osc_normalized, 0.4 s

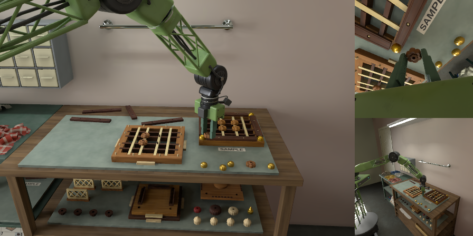R 1069 -87 72, 0 0 -100, -6 -100 0, 34. Base. Camera 274 -727 625, 63 65 -42, 71 -70 -1

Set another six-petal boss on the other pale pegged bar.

[-0.272, 0.503, -0.004, -0.003, -0.002, -0.194, 1.00, 0.000, 0.000, 0.000]
